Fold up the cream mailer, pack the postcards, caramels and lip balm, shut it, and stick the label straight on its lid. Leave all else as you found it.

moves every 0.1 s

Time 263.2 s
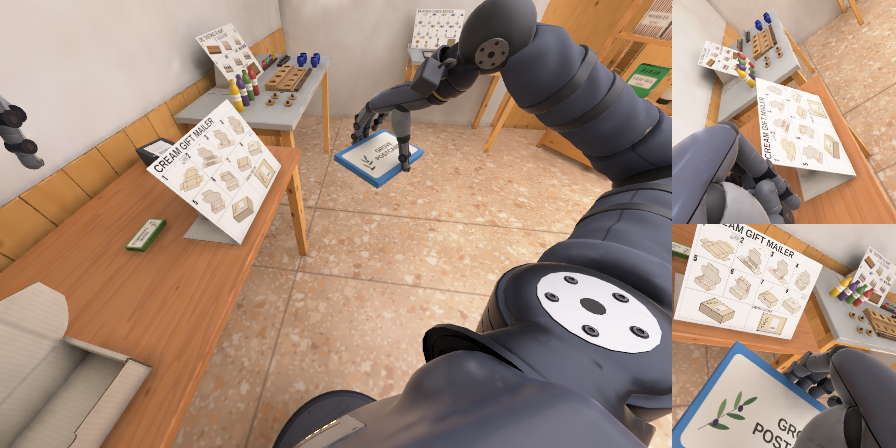C548 R519561352494600504427492568096t515486622i521600625m504600625r488601622l473593608e609550316 L421532301500599511497511401000t521456581i518452625m506457574r490460566l478461560e373540233 E468548

B501500521
R499499499 B501500533
B500500544
L499500498 B500500553
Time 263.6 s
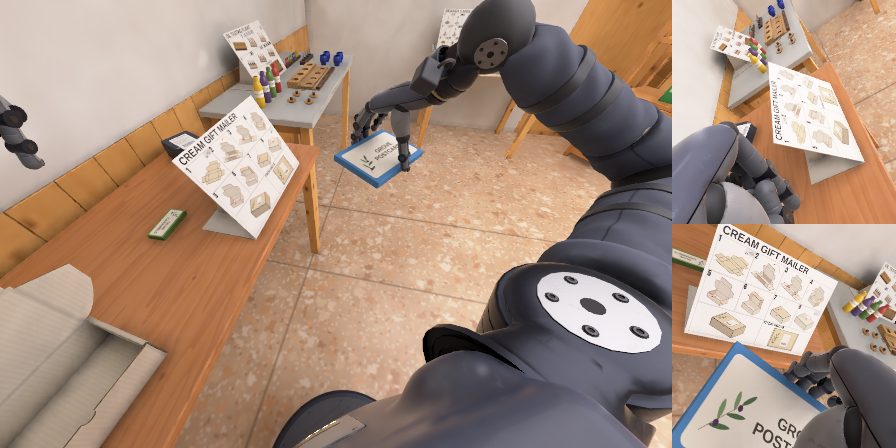C548 R518561352494600504427493568096t515486622i521600625m504600625r488601622l473593608e609550315 L421533301500599511497511401000t521456581i518452625m506457574r490460566l478461560e373540233 E468548

R498500500 L498500499 B500500561
B500500567
L499500499 B500500572
B500500575
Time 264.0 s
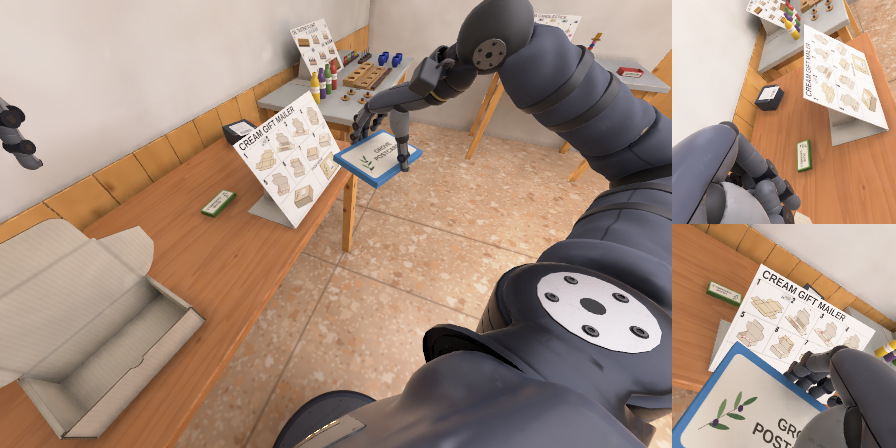C548 R518561352494600504427493568096t515486622i521600625m504600625r488601622l473593608e609550315 L421533300500599511497511401000t521456581i518452625m506457574r490460566l478461560e373540232 E468548

B500500577
B500500576
B500500574
B500500569
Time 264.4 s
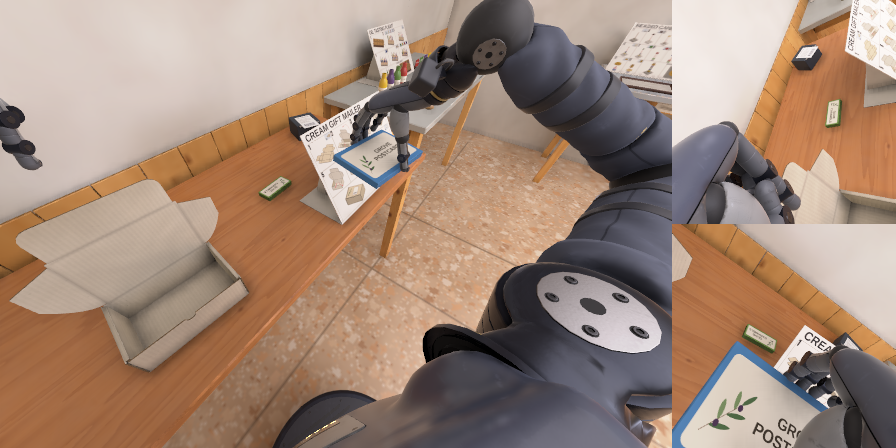C548 R518561352494600504427493568096t515486622i521600625m504600625r488601622l473593608e609550316 L421533300501599511497511401000t521456581i518452625m506457574r490460566l478461560e373540232 E468548

B500500563
B500500555
L501500500 B500500547
B500500537
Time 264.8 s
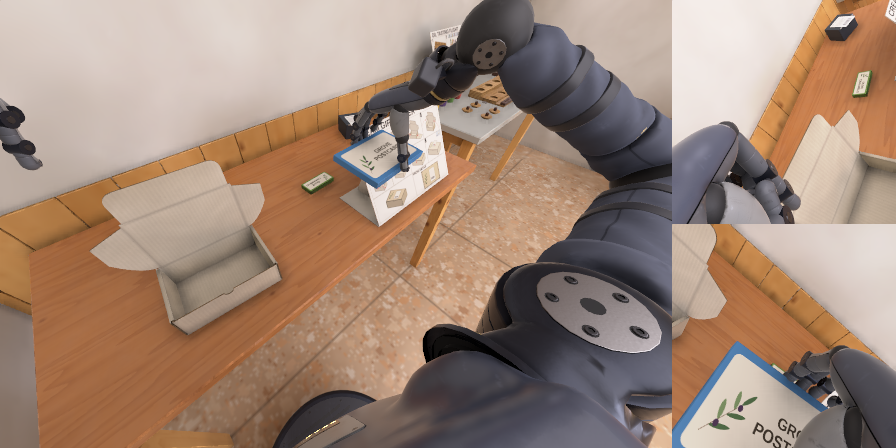C548 R518561352494600504427493568096t515486622i521600625m504600625r488601622l473593608e608550318 L421533300501599511497511401000t521456581i518452625m506457574r490460566l478461560e373540230 E468548

R502499500 B500500526
B500500514
R502500500t500523505i500488502r500497501 L502499501
hold
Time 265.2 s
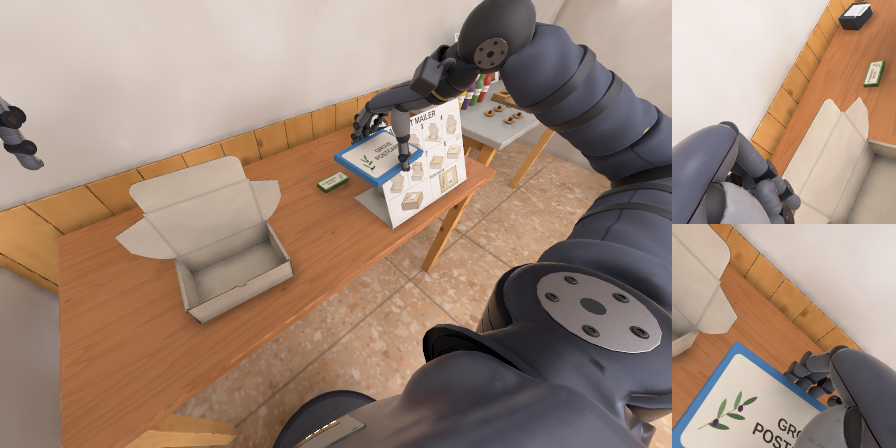C548 R519561352494600504427493568096t515486622i521600625m504600625r488601622l473593608e610550315 L421533301501599511497511401000t521456581i518452625m506457574r490460566l478461560e373540233 E468548

hold
hold
hold
E501499
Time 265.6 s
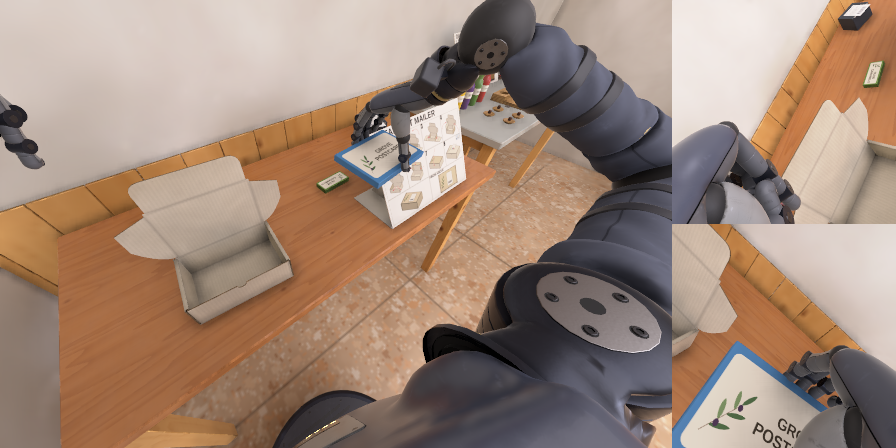C548 R519561352494600504427493568096t515486622i521600625m504600625r488601622l473593608e610550315 L421533301500599511497511401000t521456581i518452625m506457574r490460566l478461560e373540233 E468548

E516497
E544493
E572488
E585486
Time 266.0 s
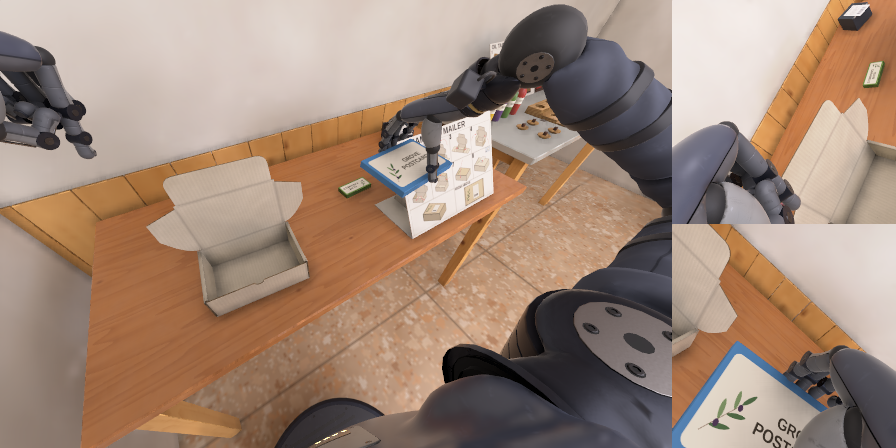C547 R537562347495600505438493578096t515486622i521600625m504600625r488601622l473593608e621550297 L433533311502599510482511402000t521456581i518452625m506457574r490460566l478461560e375540251 E477547

E576487
E549492
hold
hold
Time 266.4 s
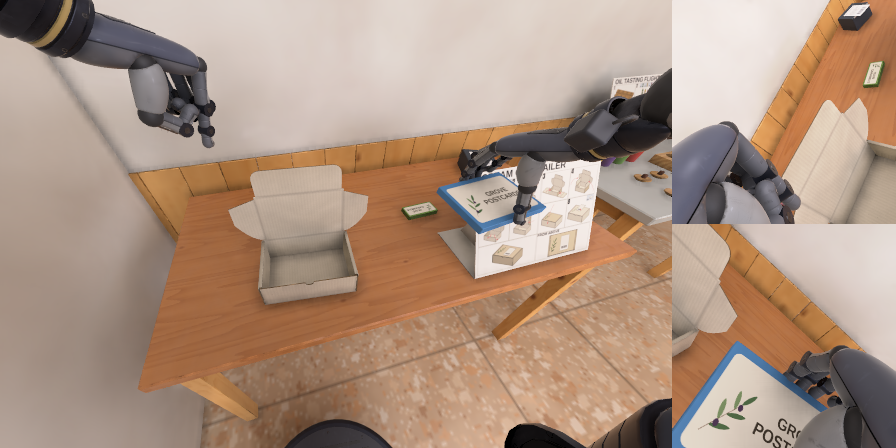C544 R566563333496600506460493592096t515486622i521600625m504600625r488601622l473593608e634551263 L456534325505599510458511410000t521456581i518452625m506457574r490460566l478461560e385541282 E492544

hold
hold
hold
hold
R481512504500502500500
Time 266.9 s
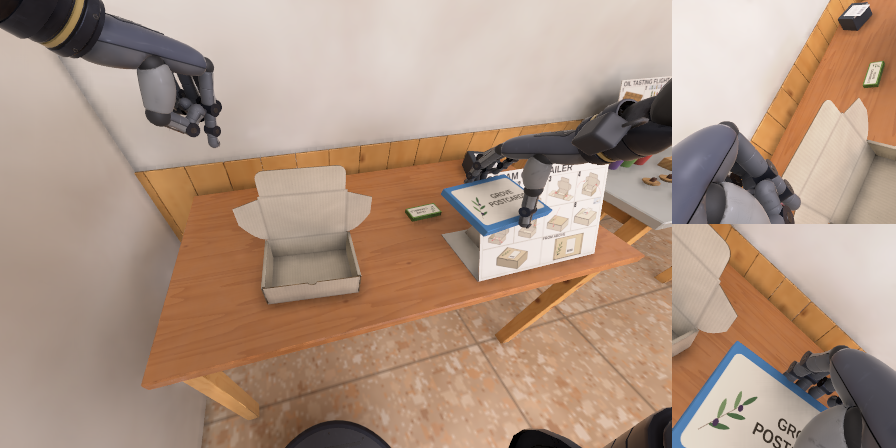C544 R566563333496600506462493592096t515486622i521600625m504600625r488601622l473593608e635551262 L457534326505599510457511410000t521456581i518452625m506457574r490460566l478461560e385541284 E492544

R461524509499503500500
R453528511499503499500
R453528511499504499500
R454528510499504499500
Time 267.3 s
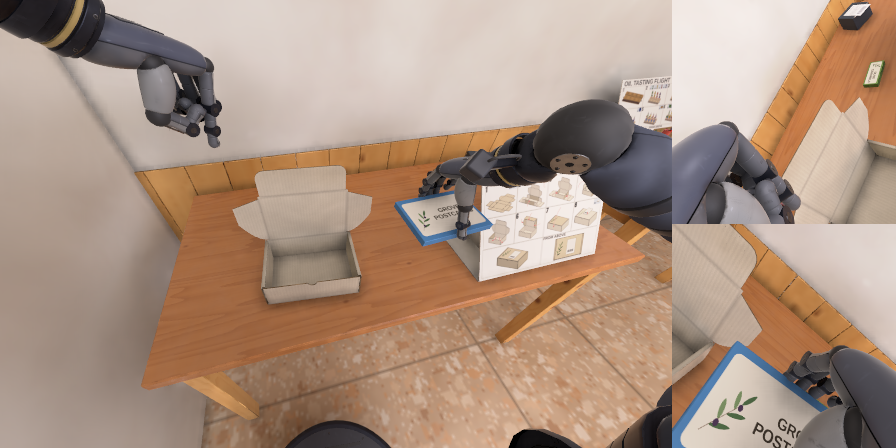C544 R546576337497600505467495594096t515486622i521600625m504600625r488601622l473593608e627557281 L457534326505599510457511410000t521456581i518452625m506457574r490460566l478461560e386541283 E492544

R455527509499503500500
R455527509499503500500
R455527509500504499500e464515539
R455528510500504499500
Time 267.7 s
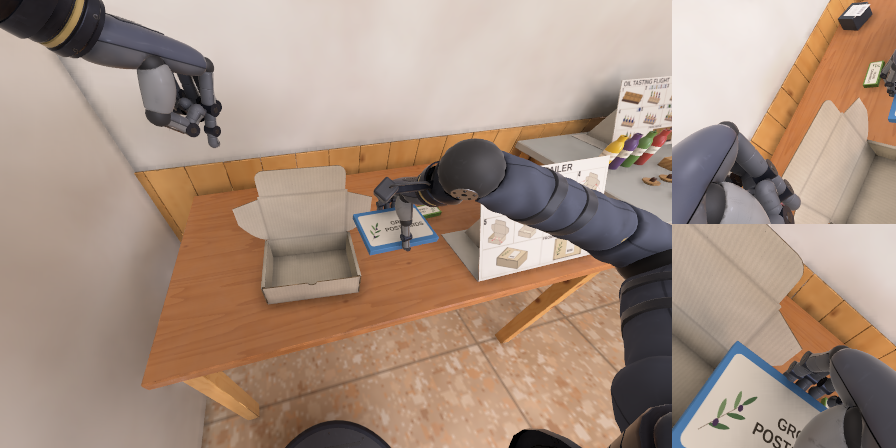C544 R526588341498600503472496596096t515486622i521600625m504600625r488601622l473593608e612565301 L457534326505599510457511410000t521456581i518452625m506457574r490460566l478461560e385541283 E492544

R455527510499503500500
R455527509499503500500
R455527509500503500500
R455528509500503500500
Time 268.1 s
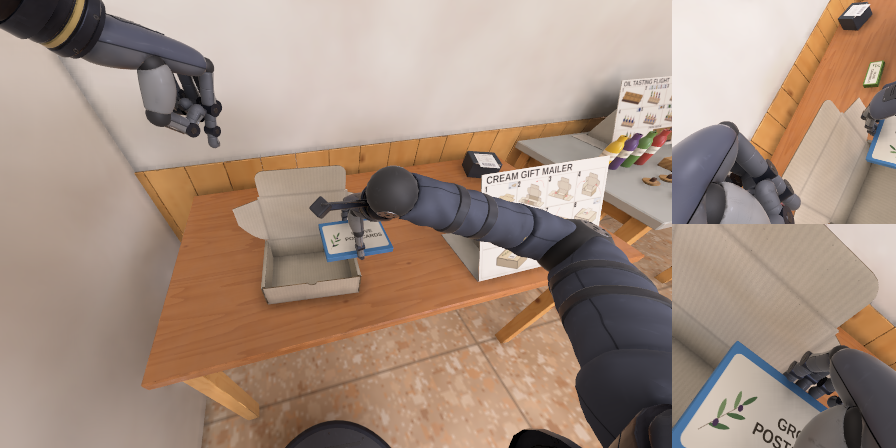C544 R506601345499600502477498597096t515486622i521600625m504600625r488601622l473593608e593573313 L457534326505599510457511410000t521456581i518452625m506457574r490460566l478461560e385541283 E492544

R455528510499504500500e455512517
R455527510499504499500
R457527510500503500500
R462529508500503500500
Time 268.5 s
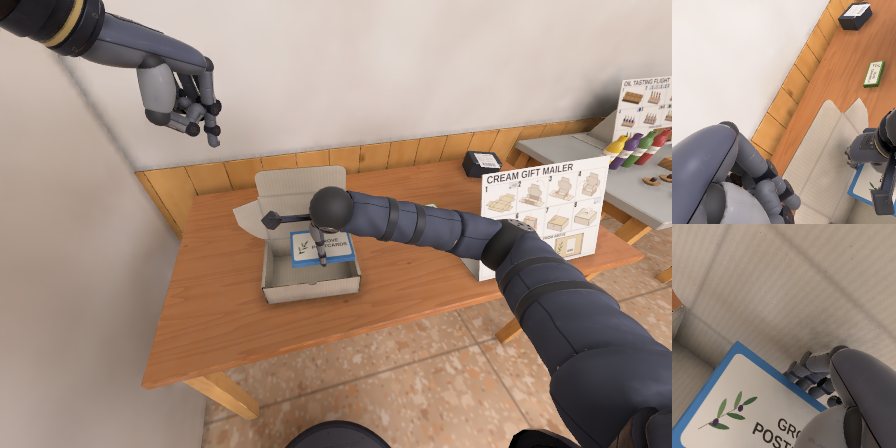C544 R487613349500600500482500598096t515486622i521600625m504600625r488601622l473593608e573579319 L457534326505599510457511410000t521456581i518452625m506457574r490460566l478461560e386541283 E492544

R468530507500503500500
R478532505
R488535503
R495536502e497514494
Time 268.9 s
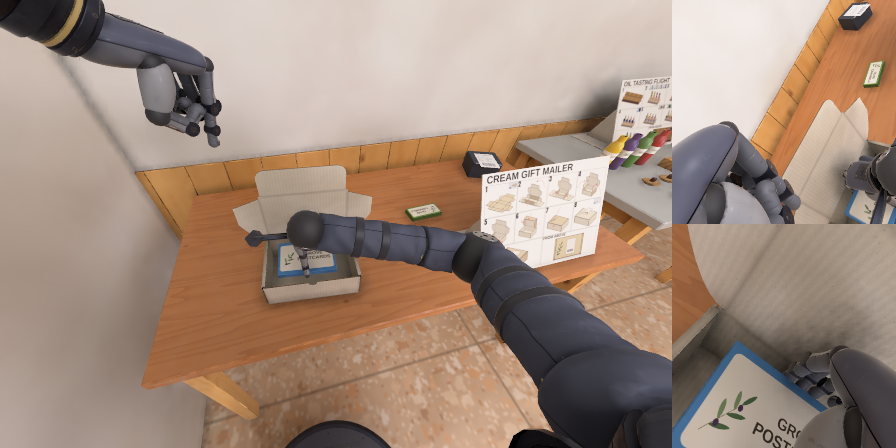C544 R478628351500600500484500599096t515486622i521600625m504600625r488601622l473593608e562586318 L457534326505599510457511410000t521456581i518452625m506457574r490460566l478461560e386541284 E492544

R499536501e500513494
R501532500e501513494
R501527499e500512494
R501520500i499488502r500498500e500508495
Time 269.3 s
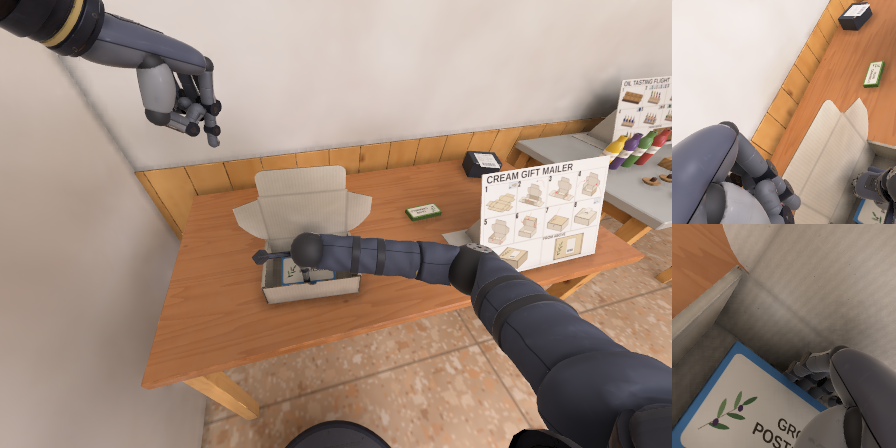C544 R478642351500600500484500599096t515486622i521600625m504600625r488601622l473593608e562591315 L457534326505599510457511410000t521456581i518452625m506457574r490460566l478461560e386541283 E492544

R500514499
hold
R500501500
R500500500
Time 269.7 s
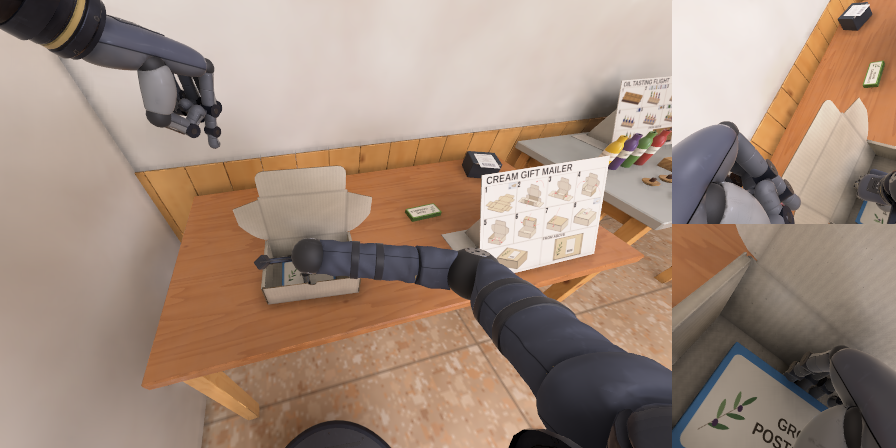C544 R478644351500600500484500599096t515486622i521600625m504600625r488601622l473593608e562593314 L457534326505599510457511410000t521456581i518452625m506457574r490460566l478461560e385541283 E492544

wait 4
R501500499
hold
hold
hold
Rt499511503i500494501m500495501r500499500
Rt499500500i500499500m500499500r500500501
Rt500499499i500502500m500501500r500502500l500502499
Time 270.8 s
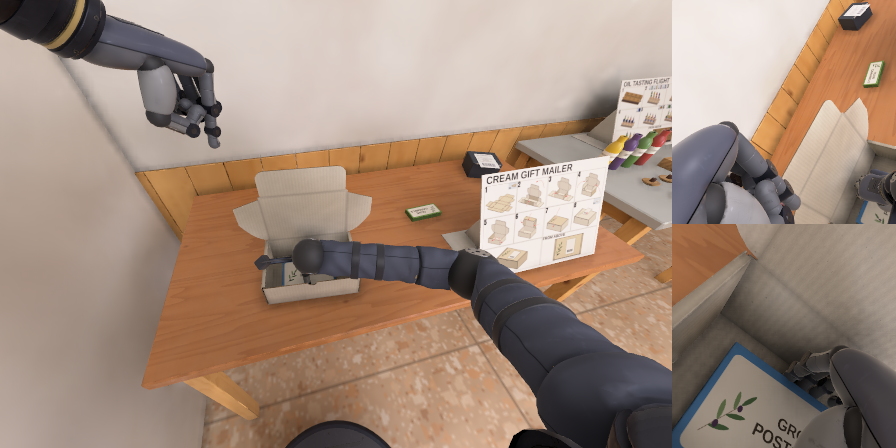C544 R478645351500600500484500599096t515485622i521600625m504601626r488601622l473593608e562593314 L457534326505599510457511410000t521456581i518452625m506457574r490460566l478461560e386541283 E492544

Rt500498499i500503500m500503500r500503500l500503499
Rt500497498i500502501m500504500r500504500l500504498
Rt500495497i500508498m500508498r500508498l500507497
R500500500t500497498i500507497l499510495
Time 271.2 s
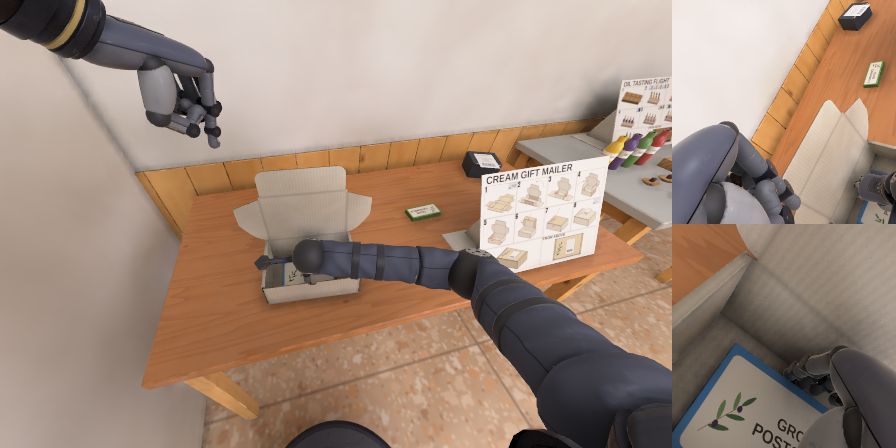C544 R478645351500600500484500599096t515481620i521605624m504606625r488606622l473596606e562593314 L457534326505599510457511410000t521456581i518452625m506457574r490460566l478461560e385541284 E492544

Rt501502501l499511494
Rt502504502i500501499
hold
Rr500500499l500502498
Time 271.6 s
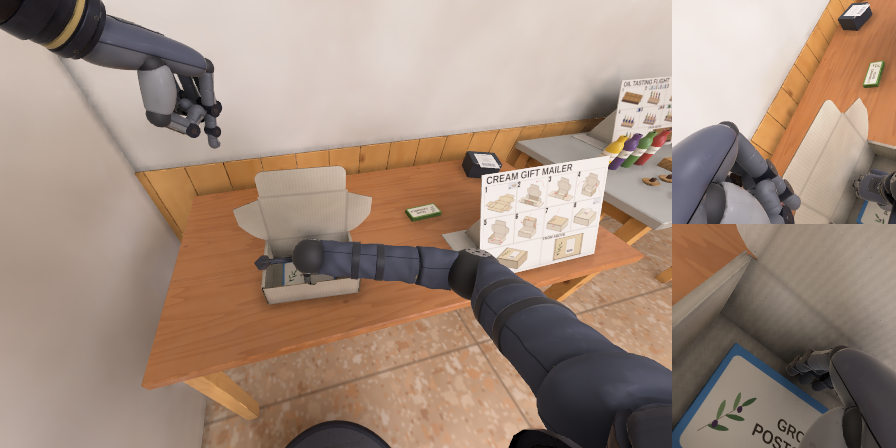C544 R478645351500600500484500599096t516483621i521610622m504610624r488611620l472607600e562593314 L457534326505599510457511410000t521456581i518452625m506457574r490460566l478461560e385541283 E492544

Rt499501500
Rl499502499
R500499500l499502499
R500497500t499500500
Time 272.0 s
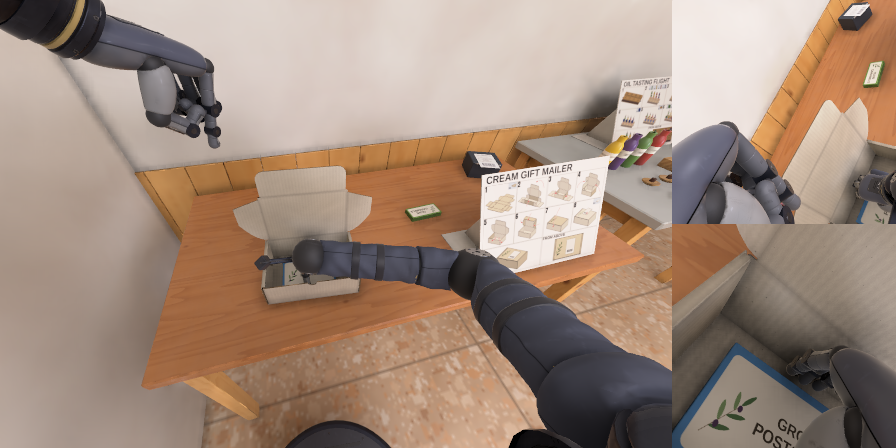C544 R478645351500600500484500599096t516484621i521610622m504610624r487610619l472607600e562593314 L457534326505599510457511410000t521456581i518452625m506457574r490460566l478461560e386541284 E492544

R500494500l500501499
R500486500
R500476500l500501499
R500470500
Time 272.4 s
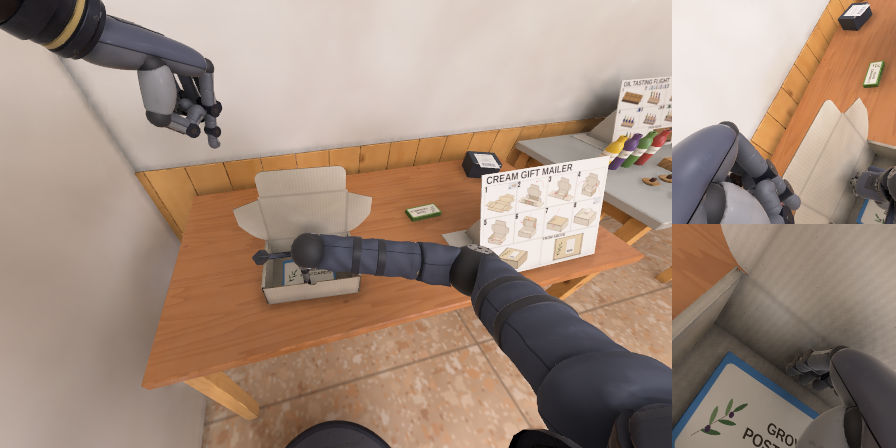C544 R478638351500600500484500599096t515484621i521610622m504610624r487610619l473606601e563591315 L457534326505599510457511410000t521456581i518452625m506457574r490460566l478461560e385541283 E492544

R500468499l499502499
R500468500e499484508
R500468500e499483508
R500475500l500502499e499488505
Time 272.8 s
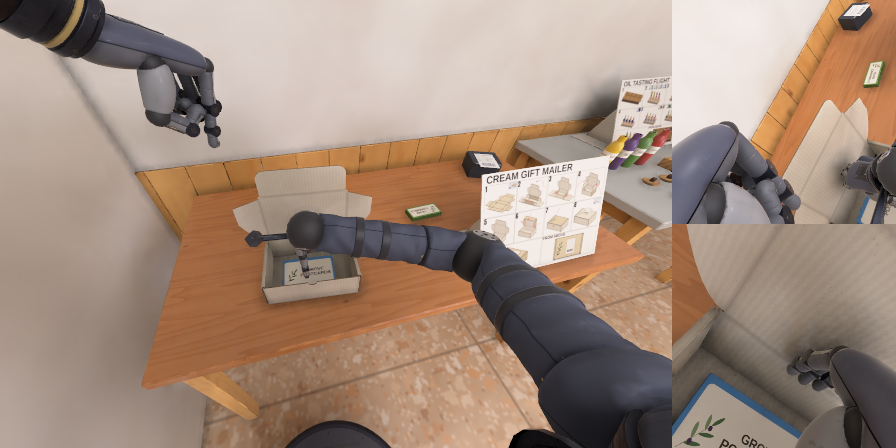C544 R478624351500600500484500599096t515484621i521610622m504610624r487610619l472607600e562584318 L457534326505599510457511410000t521456581i518452625m506457574r490460566l478461560e386541283 E492544

R500489500e499495502
hold
hold
hold
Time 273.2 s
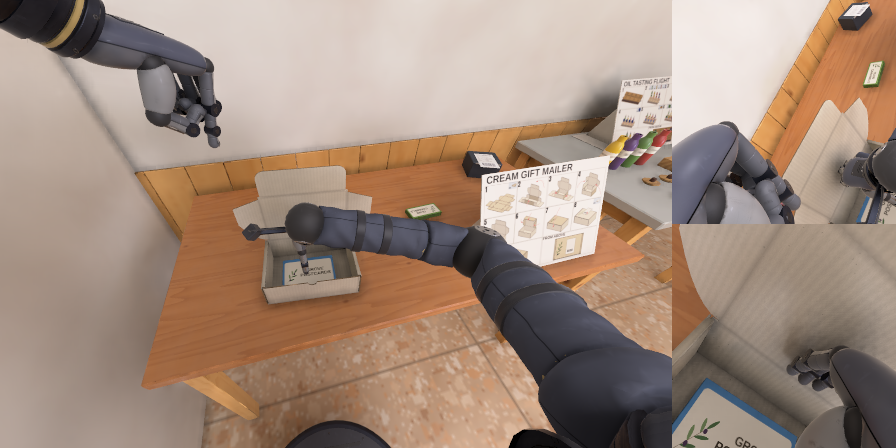C544 R478621351500600500484500599096t515484621i521610622m504610624r487610619l472608600e562583319 L457534326505599510457511410000t521456581i518452625m506457574r490460566l478461560e386541283 E492544

R521495495500501499500t500508504i500492504m500491502r500493502l500491505
R542490491500501498500t500512504i500488504m500487502r500490502l500490506
R550489490500500498500t500512503i500489503r500491502l500496503
R550490492500499497500t500502501i500501500m500498500r500494501l500499500e544490491
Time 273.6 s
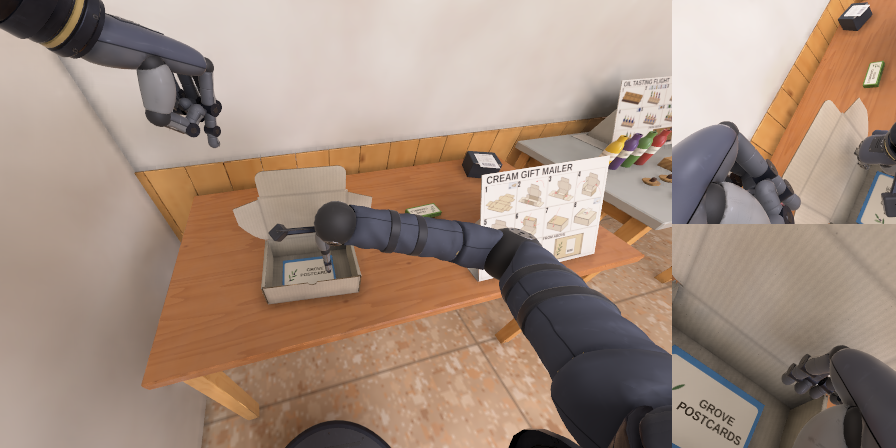C544 R492618348502600501485500599090t515494625i521599626m504599625r488602621l473598606e575582317 L457534326505599510457511410000t521456581i518452625m506457574r490460566l478461560e386541284 E492544

R548492497500499497500t500504501i500501500m501500500e543488489
R546495502500500496500t500498500i500497500m500498500r500497500l499499501e541490486
R546498508500500496500t500504500m500497500e538490484
R546500514500499496500t500501500i499500500m500499500l499502499
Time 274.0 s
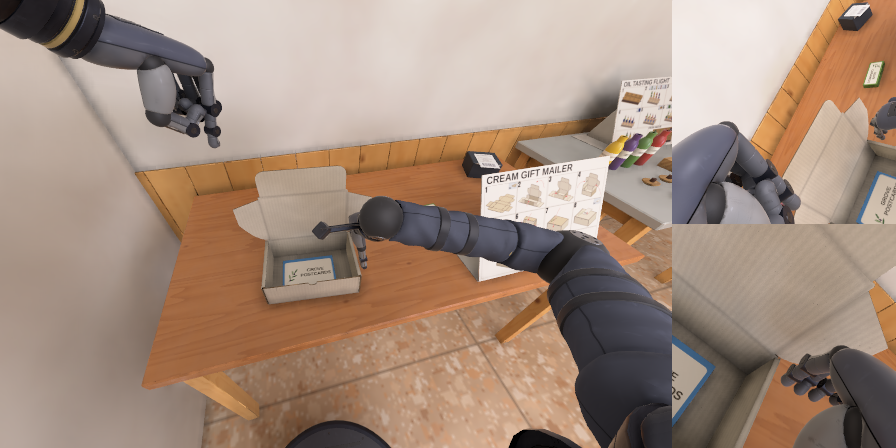C544 R516616350508600501484500599086t515496625i521597626m504597625r488598621l472597606e593578311 L457534326505599510457511410000t521456581i518452625m506457574r490460566l478461560e386541284 E492544

R546502518500499495500t500510501i500498501m500498500
R545504521501499495500t500499500i500501500m500499500
R543504523501499495500t500506501i500495500m500497500
R542504525501499495500t500497499i500500499m500501500l500506497
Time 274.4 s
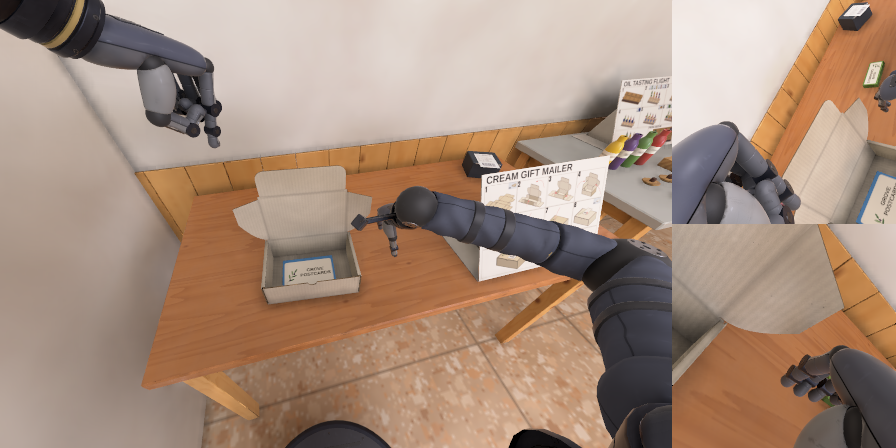C544 R535617360516599503482500598080t515500626i521595626m504595625r488597621l472598606e606574303 L457534326505599510457511410000t521456581i518452625m506457574r490460566l478461560e385541284 E492544

R540504527501499495500t500502500i500501500m500499500l500500501
R538504529501498495500t500510500i500497501m500497500e511492492
R535504532502498494500t500499500i500499500m500499500l500499501e507492496
R533504534502498494500t500505500i500495500m500499500l500499500
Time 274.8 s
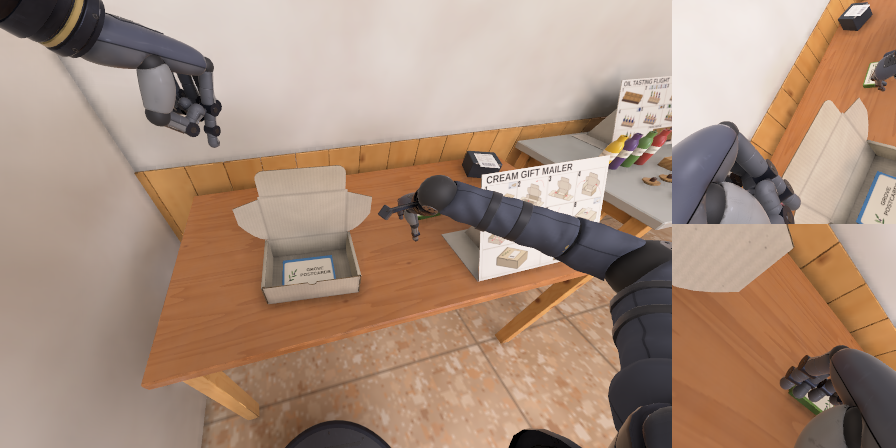C544 R552619374524597505479500598075t515504626i521594626m504594625r488597621l472598606e611571300 L457534326505599510457511410000t521456581i518452625m506457574r490460566l478461560e385541284 E492544

R530503537502498494500t500492499i500503499m500503500
R528503539502498494500i500503499
R525504542502497493500
R523504543502497493500
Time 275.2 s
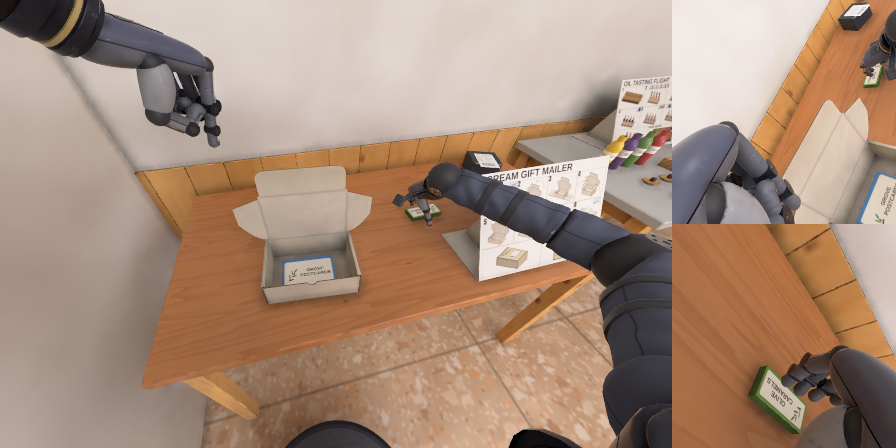C544 R564621392533594508476501597083t515498625i521596625m504596625r488597621l472597606e608571303 L457534326505599510457511410000t521456581i518452625m506457574r490460566l478461560e385541284 E492544

R522503544502497493500
R522503544503497493500
R522503544503497493500e476497518
R521505541503497493500
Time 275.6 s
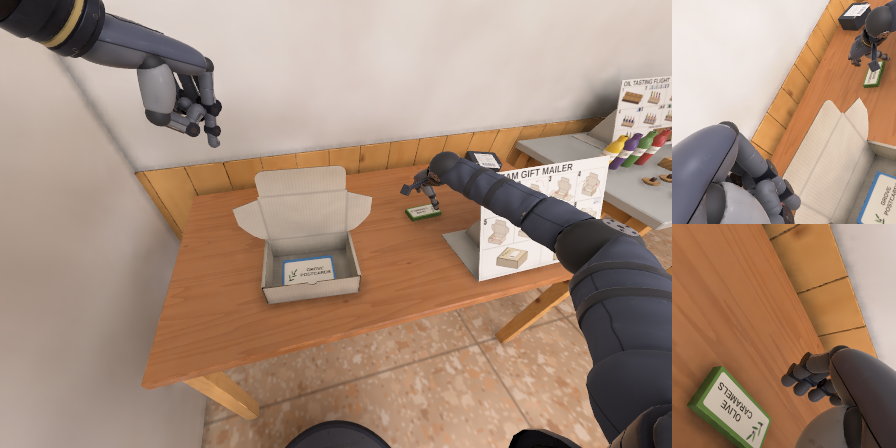C544 R575622411542590512472501596084t515498625i521596625m504596625r488597621l472597606e599570310 L457534326505599510457511410000t521456581i518452625m506457574r490460566l478461560e385541284 E492544

R514514529502498495500
R507523516
R502517506501499499500
hold
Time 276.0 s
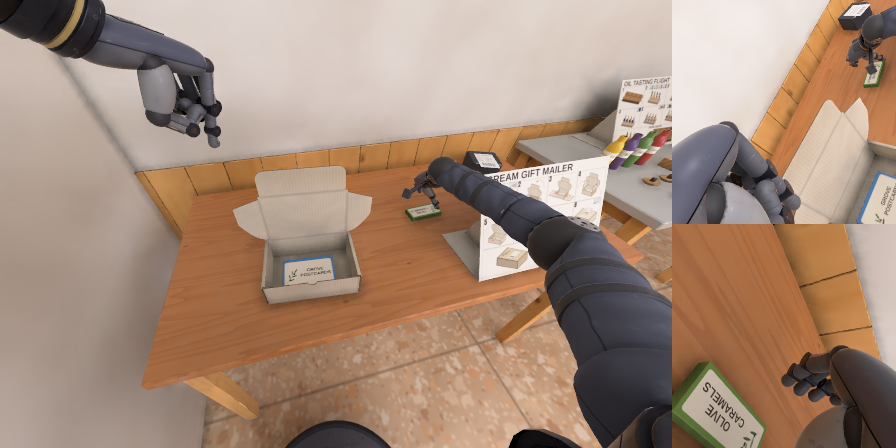C544 R578629418545588513470501595084t515498625i521596625m504596625r488597621l472597606e591573314 L457534326505599510457511410000t521456581i518452625m506457574r490460566l478461560e386541283 E492544

hold
R499500500
hold
hold
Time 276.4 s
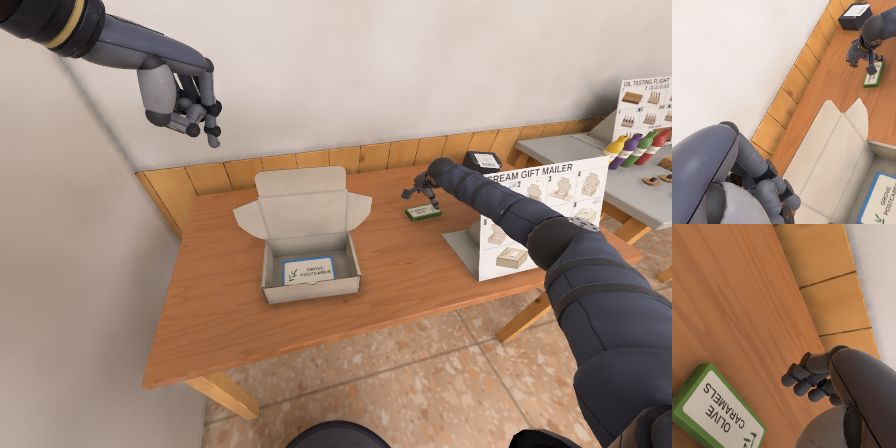C544 R578629418545588514470500595084t515498625i521596625m504596625r488597621l472597606e591573314 L457534326505599510457511410000t521456581i518452625m506457574r490460566l478461560e386541283 E492544

hold
hold
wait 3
R501514501
R502528501
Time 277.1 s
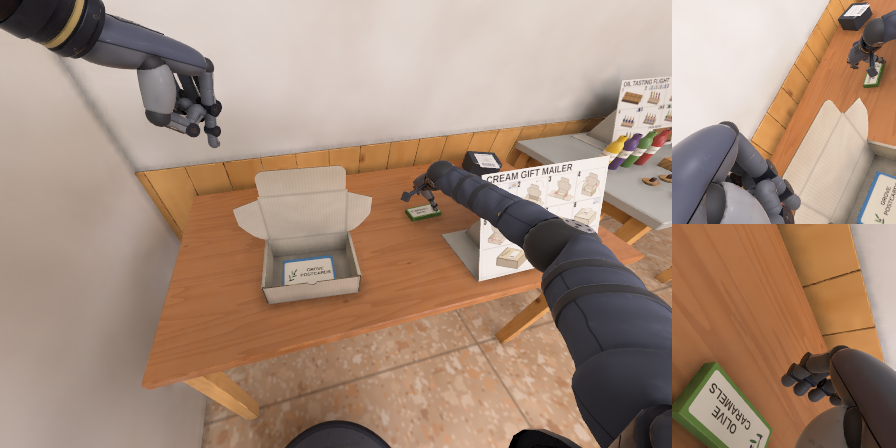C544 R578633418545588514470501595084t515498625i521596625m504596625r488597621l472597606e590574314 L457534326505599510457511410000t521456581i518452625m506457574r490460566l478461560e386541284 E492544

R501529501
R500522501
R500518500
R500517499
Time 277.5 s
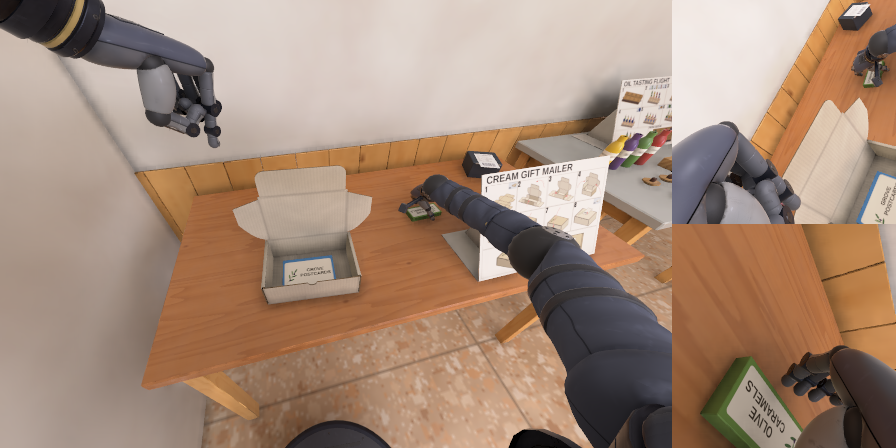C544 R579643418545588514470501595084t515498625i521596625m504596625r488597621l472597606e586579314 L457534326505599510457511410000t521456581i518452625m506457574r490460566l478461560e386541284 E492544

R500510499
hold
R500500500
hold
Rt500502500i500495500m500496500r500495500l500487503
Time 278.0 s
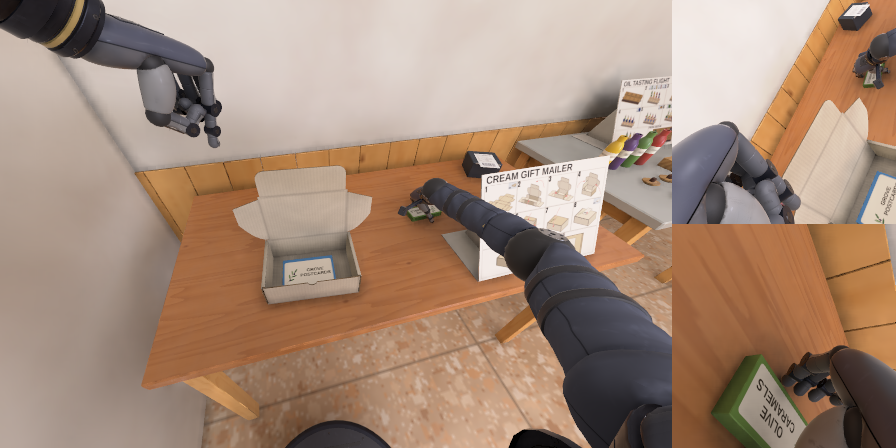C544 R579645418545588514470500595084t515498625i521596625m504596625r488597621l472597606e585580314 L457534326505599510457511410000t521456581i518452625m506457574r490460566l478461560e386541284 E492544

Rt500510500i500487500m500488500r500487500l500478503
Ri500487500m500488500r500487500
Rt500509499i500487500m500488500r500488500l500493501
Rt500509499i500488500m500488500r500488500l500496500
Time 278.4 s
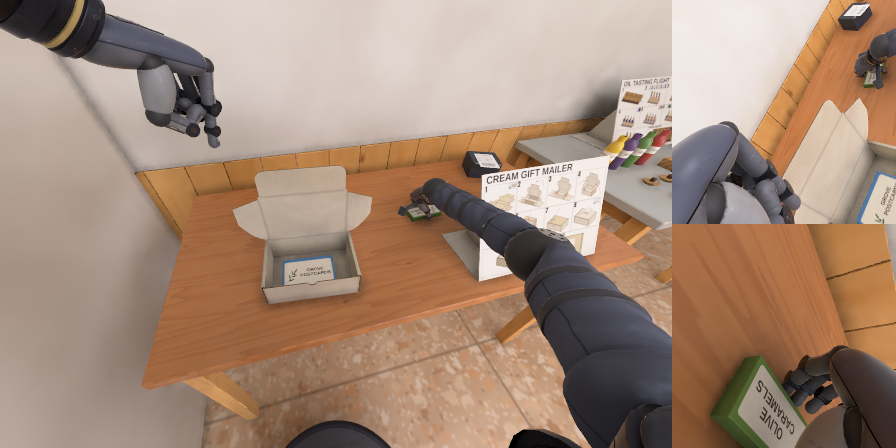C544 R579645418545588514470500595058t515509624i521581625m504582626r488582621l472577609e585580314 L457534326505599510457511410000t521456581i518452625m506457574r490460566l478461560e386541283 E492544

Rt500510500i500501500m500488500r500488500
Rt500506500i500504500m500495500r500495500
Rt500504500i500497500m500500499r500497500l500500501
Rt500510499i500491499m500498498l500501500
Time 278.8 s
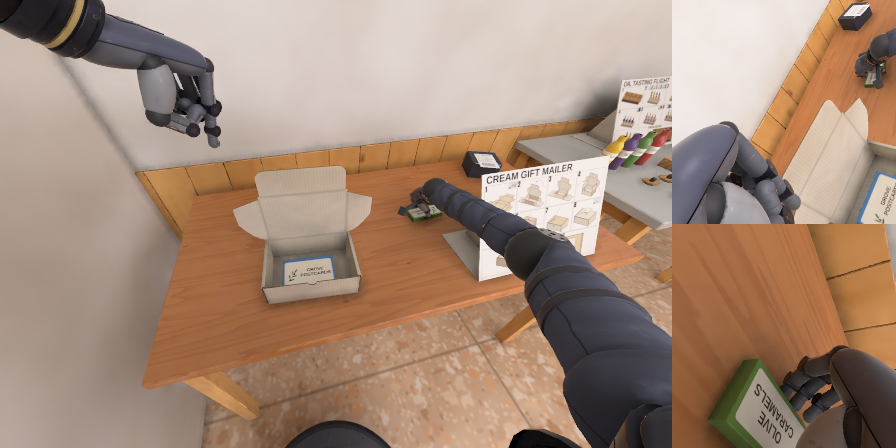C544 R579645418545588514470500595052t515512624i521579625m504579626r488573621l472574609e585580314 L457534326505599510457511410000t521456581i518452625m506457574r490460566l478461560e386541284 E492544

Rt501516498i500488499m500495498
Rt501517498m500493499
Rt501518498i500489499m500492499r500498500l500498500
hold
hold
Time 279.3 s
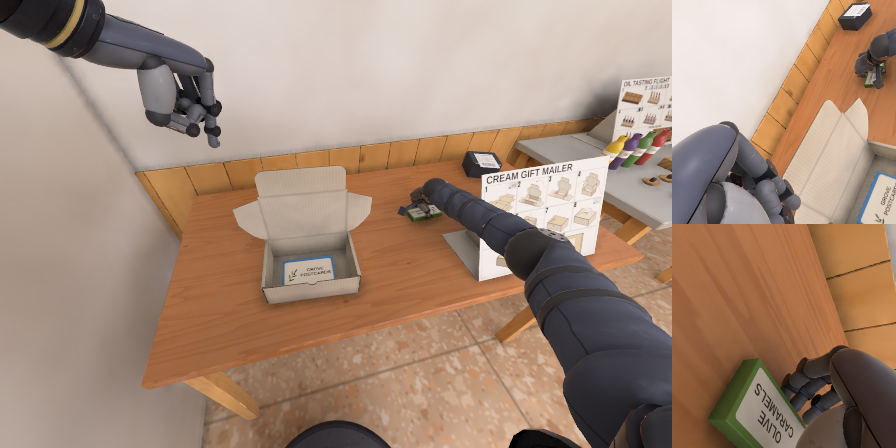C544 R579645418545588514470500595050t515513624i521578626m504578626r488571621l472573609e585580314 L457534326505599510457511410000t521456581i518452625m506457574r490460566l478461560e386541283 E492544

hold
R500485500
R499472498
R496468490500496501500e526484492
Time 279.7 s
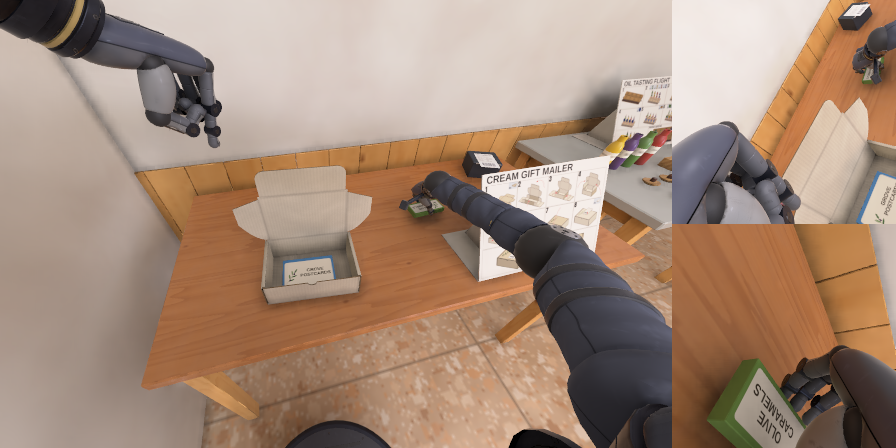C544 R578637417545588514469500595050t516513624i521577626m504578626r488571621l472573609e588578314 L457534326505599510457511410000t521456581i518452625m506457574r490460566l478461560e386541283 E492544

R491471479500492501500
R486475467499488501500
R481479458499484502500
R480481453499483503500
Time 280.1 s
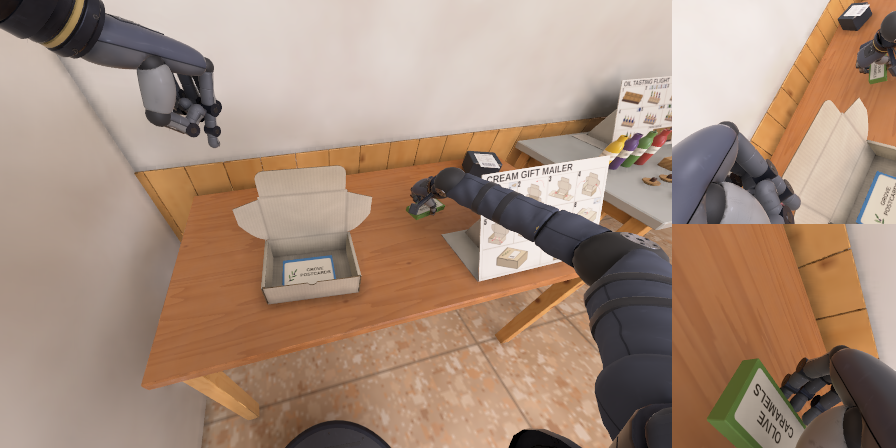C544 R571627402539589523450500587050t516513624i521577626m504578626r488571621l472573609e604573305 L457534326505599509457511410000t521456581i518452625m506457574r490460566l478461560e385541283 E492544

R479481453499483503500
R478482454498482502500
R476484455498482502500e522487479
R472487458498483502500e516488484
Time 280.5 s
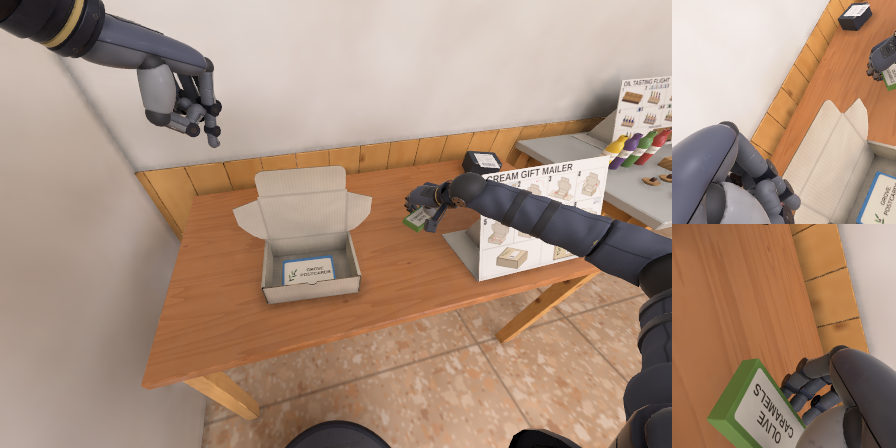C544 R561619383530590531429499571050t516513624i521577626m504578626r488571621l472573609e617568294 L457534326505599510457511410000t521456581i518452625m506457574r490460566l478461560e385541284 E492544

R468490461498484501500
R464493464499485500500
R461496467499485500500
R458499470499485500500
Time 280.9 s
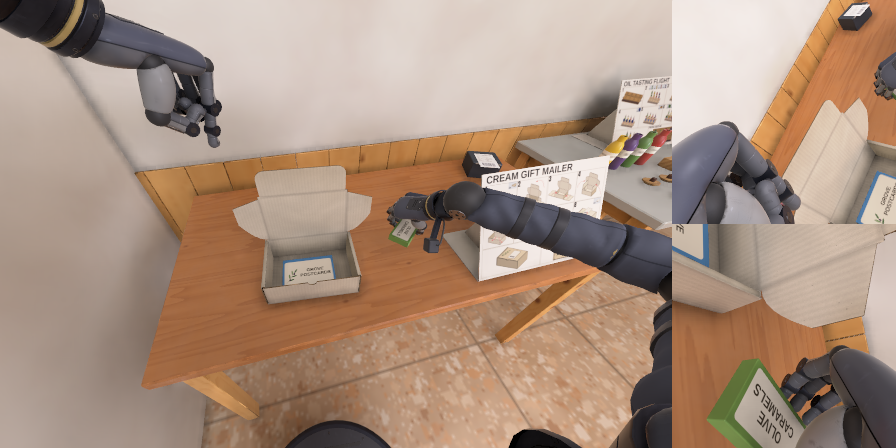C544 R545617367522591536415500553050t516513624i521577626m504578626r488571621l472573609e620566291 L457534326505599510457511410000t521456581i518452625m506457574r490460566l478461560e386541284 E492544

R455501473499486499500
R452502476500486499500
R451501479500486499500
R451501482500486499500t500518497m501493498e478505522
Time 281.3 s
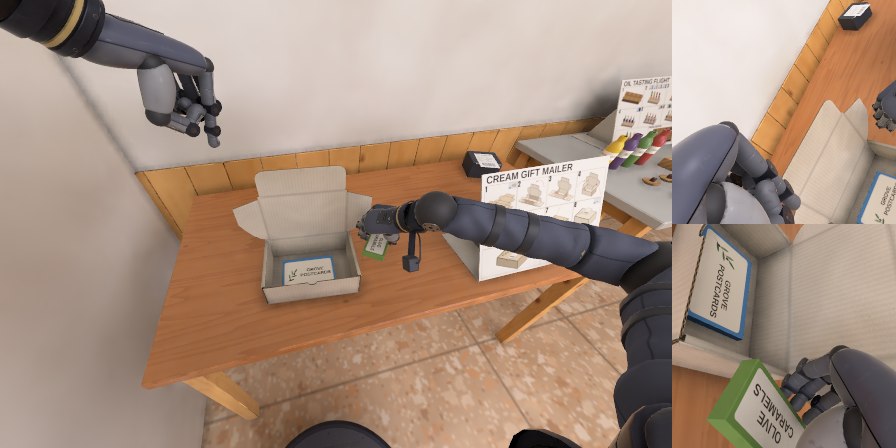C544 R524617357515590540406501533050t516513624i521577626m504578626r488571621l472573609e613570298 L457534326505599510457511410000t521456581i518452625m506457574r490460566l478461560e386541284 E492544

R450501486501485500500e475504523
R449500490501485501500e471504524
R448500492501485501500
R448500493502485500500
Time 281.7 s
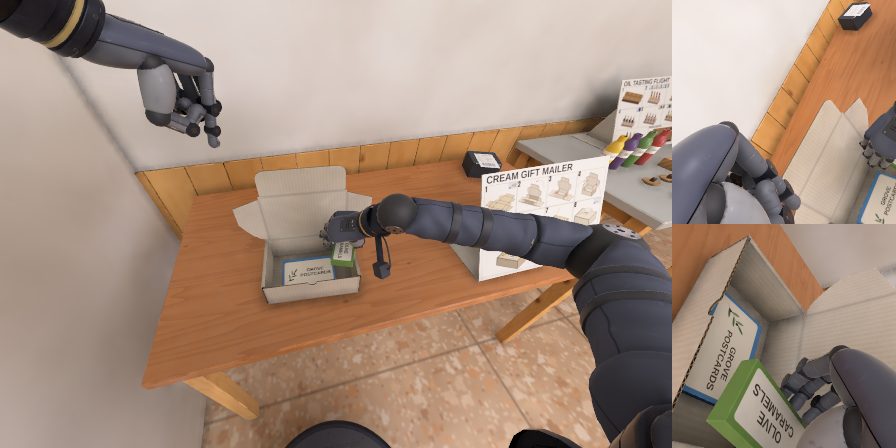C544 R501618353506590544401501511050t515513624i521577626m504578625r488571621l472573609e600572308 L457534326505599510457511410000t521456581i518452625m506457574r490460566l478461560e386541283 E492544

R448500494502485500500
R450501495502485501500
R455504495501486501500
R465512496501490501500
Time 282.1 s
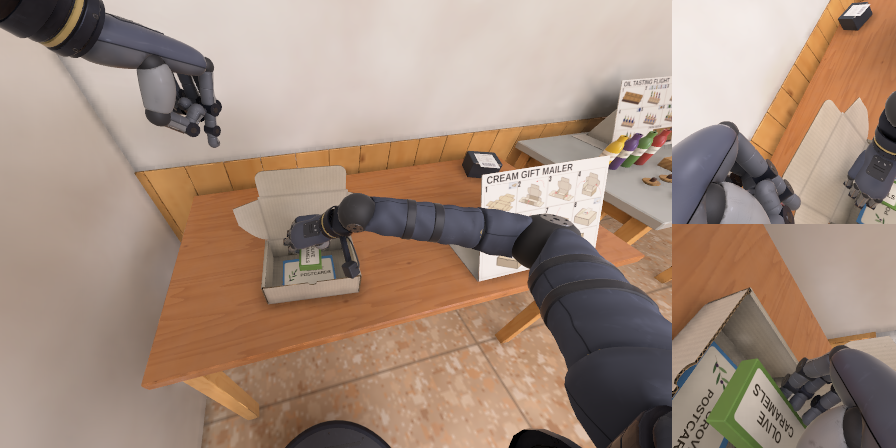C544 R479619350496589546401501489050t515513624i521577626m504578625r488571621l472573609e584574317 L457534326505599510457511410000t521456581i518452625m506457574r490460566l478461560e386541284 E492544

R476517497501493501500
R488513498
hold
hold
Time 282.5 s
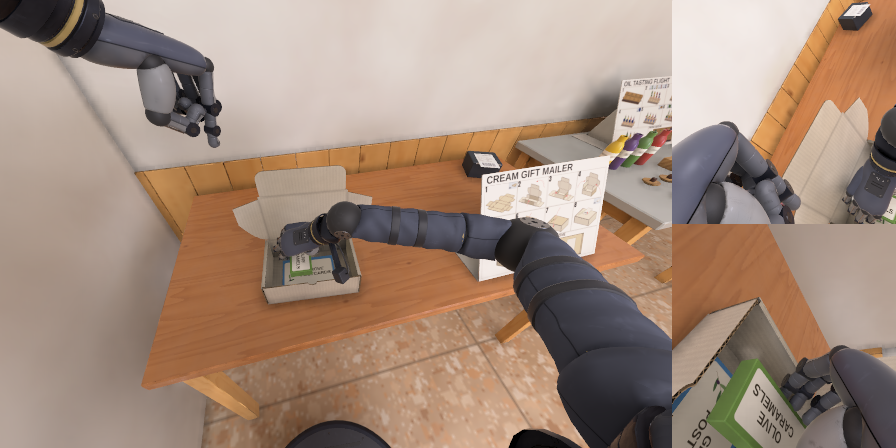C544 R474624350493588546401500485050t515513624i521577626m504578625r488571621l472573609e579577318 L457534326505599510457511410000t521456581i518452625m506457574r490460566l478461560e386541283 E492544

hold
hold
hold
R500515500500499500500
R499531500e497512497
